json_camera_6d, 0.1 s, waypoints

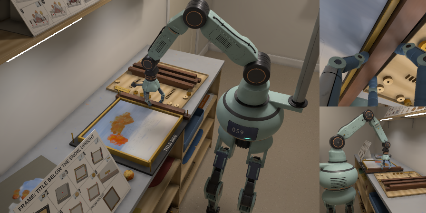R -46 -23 1832, 0 80 60, 44 -54 72, 57, tips 0 -15 147, 41 24 147, -41 24 147. Base. Camera 1110, 1 -81 -59
{"arm": {"position": [-0.046, -0.023, 1.832], "rotation": [-0.898, -0.267, 0.349, 0.439, -0.539, 0.719], "gripper": 0.057, "thumb": [0.000, -0.015, 0.147], "index": [0.041, 0.024, 0.147], "middle": [-0.041, 0.024, 0.147]}, "base": [0.000, 0.000, 0.000]}

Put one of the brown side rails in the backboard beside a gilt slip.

{"arm": {"position": [-0.045, -0.023, 1.832], "rotation": [-0.898, -0.263, 0.352, 0.439, -0.539, 0.718], "gripper": 0.043, "thumb": [0.000, 0.004, 0.137], "index": [0.033, 0.009, 0.145], "middle": [-0.032, 0.009, 0.145]}, "base": [0.001, 0.000, 0.000]}
